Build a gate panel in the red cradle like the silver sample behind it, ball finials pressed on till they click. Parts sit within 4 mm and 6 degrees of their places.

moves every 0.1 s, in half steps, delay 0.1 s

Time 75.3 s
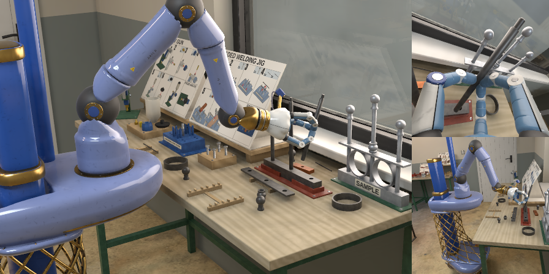C518 R571633662595526518518501402005t500484632i504505632m493505631e485542632

R522542504499500496500
R509524502
hold
hold
hold
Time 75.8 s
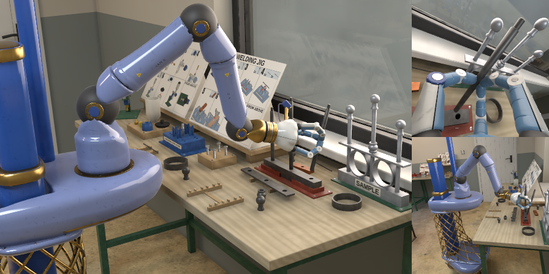C518 R574638662595524518518500402005t500484632i504505632m493505631e490548633

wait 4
R500502500499500502500
R501504498498498507500
R503506495498498507500
R500504494
R498504492
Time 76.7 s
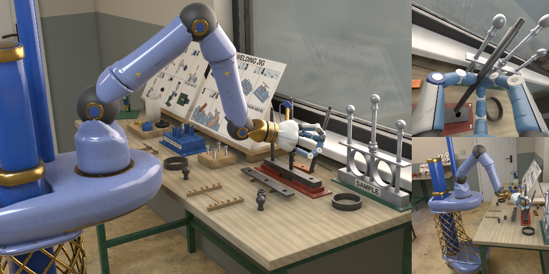C518 R574640662594528518519499402005t500484632i504505632m493505631e489547632

R497504490
R497506490
R498506492
R496506495
R497506497
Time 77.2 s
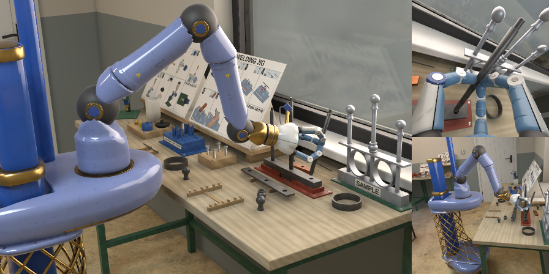C518 R573641660594528518519499402005t500484632i504505632m493505631e490548631

R499508498
R500508500
R500508500
R500506500
R500506500
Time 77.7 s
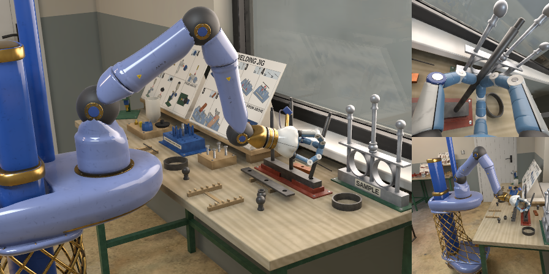C518 R573644659594528518519499402005t500484632i504505632m493505631e491550631

R498508501
R498498501
hold
hold
hold
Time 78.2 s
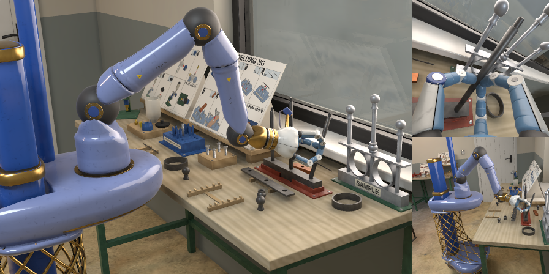C518 R573644659594528518519499402005t500484632i504505632m493505632e491550631

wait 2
R502498501
R504500501
R498500501502500491500
R489498497503500482500
R482498497504500478500
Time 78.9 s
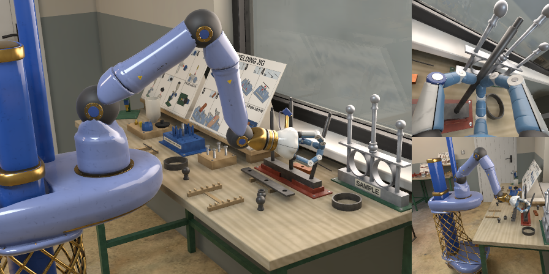C518 R573644659596522519519499402005t500484632i504505632m493505632e493553631

R480500496506500477500
R480502496505500475500
R480504496505500475500
R485510498504500484500
R493514498
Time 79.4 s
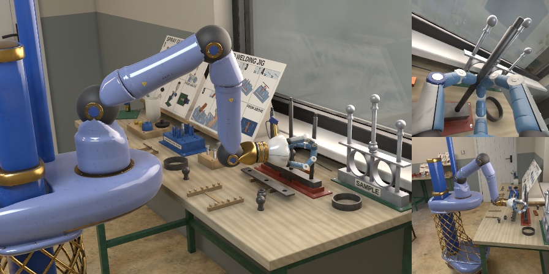C518 R568644658598503519519499402005t500484632i504505632m493505632e499563630

R498516499
R498518501
R498516501
R500510500
R500506500
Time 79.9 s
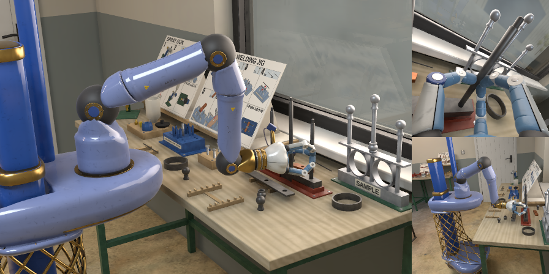C518 R568648658598502519519499402005t500484632i504505632m493505632e500567631

hold
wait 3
R498498499
Rt500508495i492493491m508494492
R493498498t500499500i506501498m496501498
R487498498t500492502i516506501m487506501
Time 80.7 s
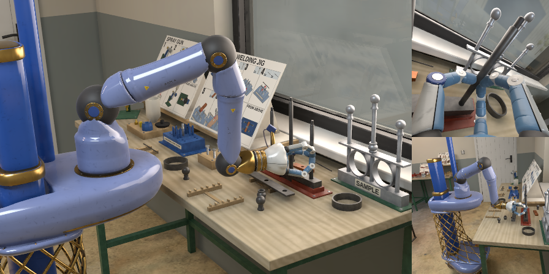C518 R567649658598503519519499402005t500484632i504505632m493505631e501568631

R471496494t500492502i517507501m486506502
R456494492t500493501i516507502
R458490492t500498500i506504501
R467480493t500500499i501501500
R479462494
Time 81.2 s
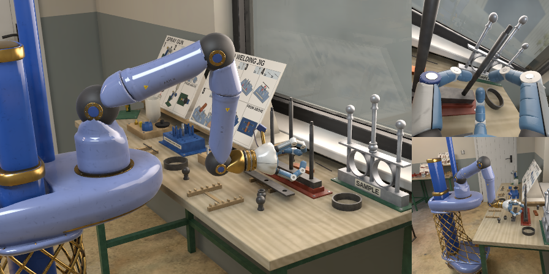C518 R558647656598503519519499402033t500475633i522513633m480512633e499565630

R488450495
R495464497
hold
R500498500
hold
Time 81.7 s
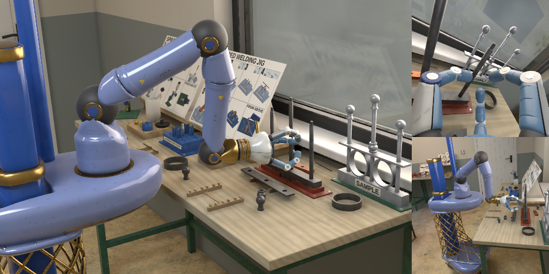C518 R556639656598503519519499402032t500476633i521512632m479512633e496558629

hold
Rt500493506i506503506m494504506
Rt500477514i521512514m479513514
Rt500456515i534520515m466520515
Rt500453508i539523509m460523508
Rt500465501i528516502
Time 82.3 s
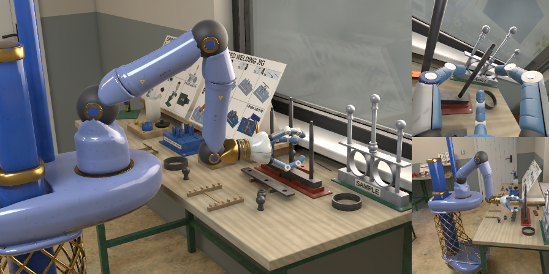C518 R556639656598503519519499402091t500444649i546526648m455527648e496558629

Rt500482498i519511498m481511498
Rm491505498
Rt500498499
R498500501498500501500t500503499i498499499m502499499
R486500510490498507500t500509500i492495500m507496500
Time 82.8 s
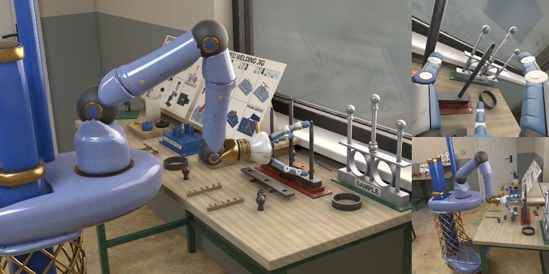C518 R556639656598503519519499402142t500418647i571541647m429541647e496558629

R473500523479494515500t500513500i490494500m510494500
R463500530469488524500t500511500i491494500m510494500
R460500533462482534500t500508499i491495499m509495499
R456500536461478543500t500505500i491495500m509495500
R449498538460476547500t500504500i490495500m510494500
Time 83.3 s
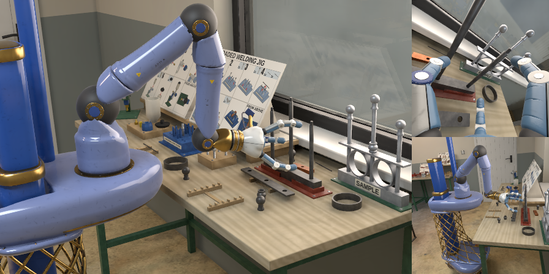C518 R548640663593528525531481407115t500434647i557533647m444533647e483540635

R438496545458472548500t500506500i490494500m510494500
R426494553457468546500t500507500i490494500m510494500
R416492562457464544500t500508500i490494500m510494500
R408490571458460540500t500508500i490494500m510494500
R410490575463458536500t500508500i490494500m510494500
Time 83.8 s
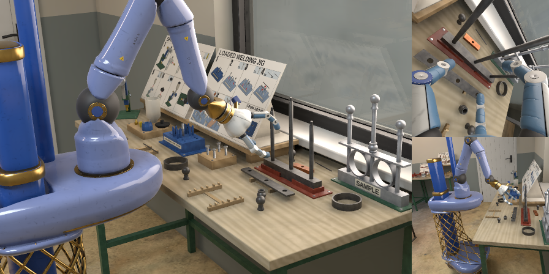C518 R528640677565571528565468431087t500443647i542524647m458524647e456522642

R416492575465458531500t500509500i490494500m510494500
R420492574469460528500t500508500i489494500m511494500
R422492575472460525500t500511500i489494500m511494500
R422494575474460524500t500512500i489494500m511494500
R420498580471458523500t500512500i490494500m510494500e479508542
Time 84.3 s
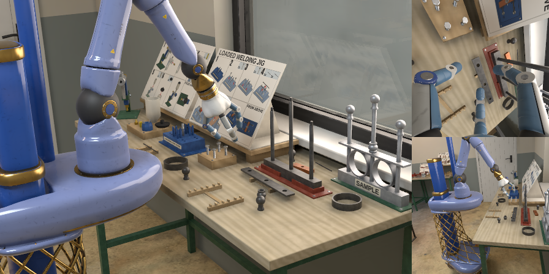C518 R505639696534591524592473470054t500457647i527516647m473516647e440519654

R414500584469458522500t500512500i495497500m505497500
R411502585469458522500t500513500i496497500m504497500
R414506582473460523500i499499500m501499500
R426512572479464521500t500504498i491495497m509495497
R440522559484470517500t500502500i499500500m501500500
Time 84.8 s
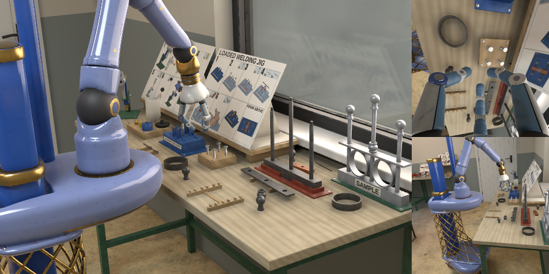C518 R481639717509599506599490512030t500475647i520511647m481511647e438523667

R459538544489478514500t500504499i496498498m504498498
R474550526494486508500t500510497i491495495m509495495
R487558512497492505500t500502501i502501501m498501501
R495548504t500499501
R498526501i507504503m493504503
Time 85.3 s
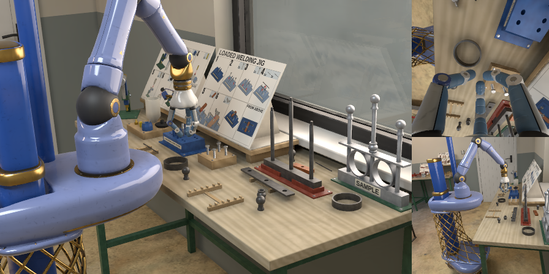C518 R472651725500600499596500527017t500481646i513508645m487508645e442531678

R500506500
hold
hold
hold
R501522498
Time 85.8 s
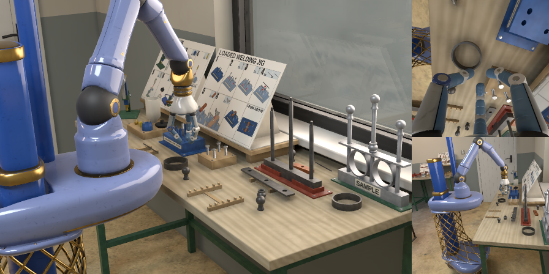C518 R472653725500600499596500527027t500478646i518511646m482511646e443531679

R501546496502500499500
R501568496
R501572498
R499560498
R500540500
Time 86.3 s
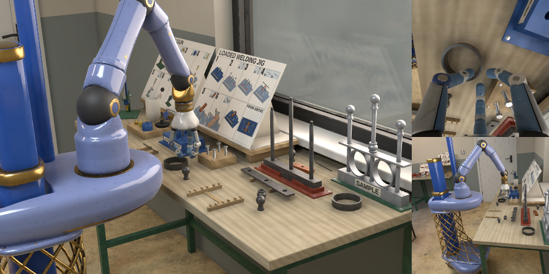C518 R473669724500600500596500527027t500478646i518511646m482511646e447539686

R499518498
R500504500
hold
hold
Rt500505500i496498500m504498500
hold
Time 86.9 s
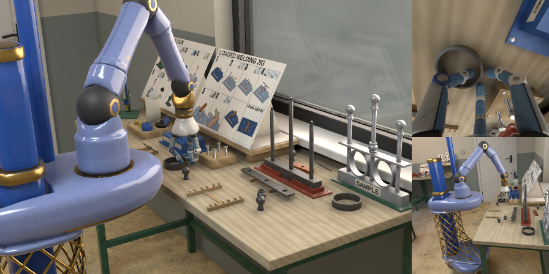C518 R473671724500600500596500527025t500479646i518510647m482510646e448540687

Rt500505500i496498500m504498500
Rt500505500i496497500m504497500
Rt500505500i496497500m504497500
Rt500505500i496497500m504497500
Rt500505500i495498500m505498500
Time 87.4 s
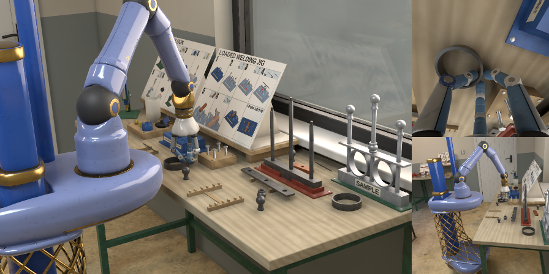C518 R473671724500600500596500527010t500488647i512507647m488506647e448540687

Rt500505500i495498500m505498500
Rt500500499i495497500m501500500
Rt500502499i499499499m502498499
Rt500509495i490493493m511493493
Rt500518491i481488486m520487486
Rt500522487i476485481m525484480
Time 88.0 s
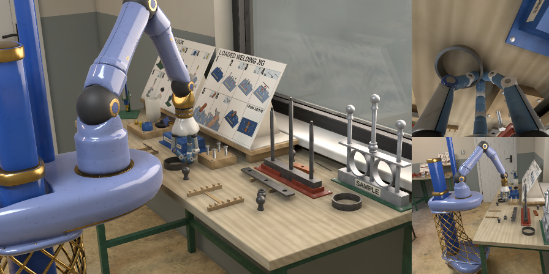C518 R473671724500600500596500527002t500490646i507505646m493505646e448540687

Rm521485483
R500490500t500521487i478485482
R500476500m520485483
R501462498i479485482
R501452498m522485482
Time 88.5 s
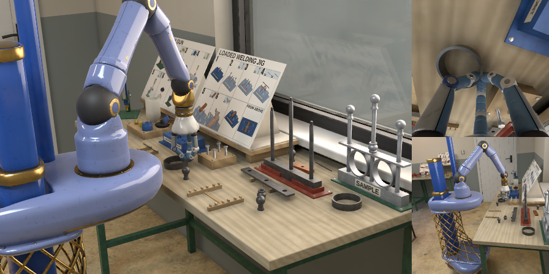C518 R473668724500600500596500527000t500491646i506505645m495505645e447538685

R507442496503498497500
R518434490507498494500
R535436479513496488500i477486481
R557446466520492482500
R576456454526488474500
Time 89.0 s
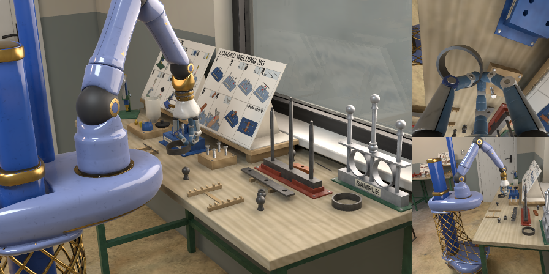C518 R478652721507599508595490530000t500491646i506505645m495505645e443527672

R589462448527484465500
R597470446527484458500
R597480446528486454500
R599488448529488450500
R596494451526490448500
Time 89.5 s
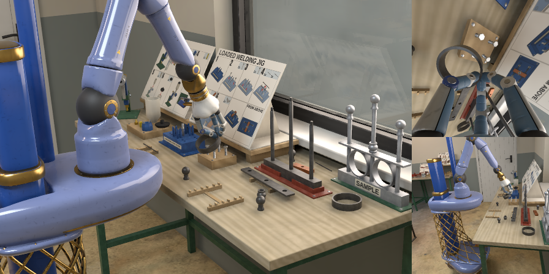C518 R504644708538586535580451534000t500491646i506505645m495505645e449522656

R587502457526492448500
R580506460526494448500
R571506458528496448500
R560504457526498446500
R545504453524502447500
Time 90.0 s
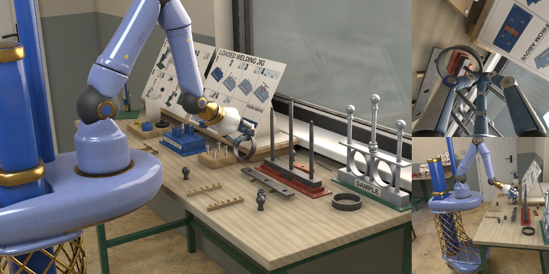C518 R527644697568549554545414521000t500491646i506505645m495505645e471535659

R525506451521506452500
R509508447519510459500e585598506
R496508451514514469500
R500506465510514476500
R516506485508512483500
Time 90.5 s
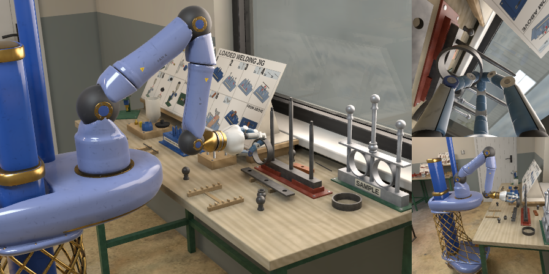C518 R531644684584514553512401506000t500491646i506504645m495505645e489557661

R533506505503508491500
R541502517501504496500
R535500519
hold
hold
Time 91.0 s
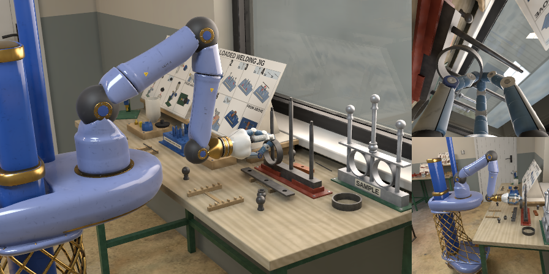C518 R540644686587507549506400503000t500491646i506504645m495505645e491559662

R500498500
hold
hold
R502502501501502498500
R507504504503502497500
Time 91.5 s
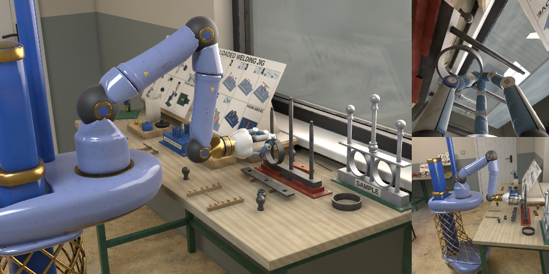C518 R540644686587507549506400503000t500491646i506504645m495505645e491560662

R513504509
R515502510
R515500510
R515500508
R512500507
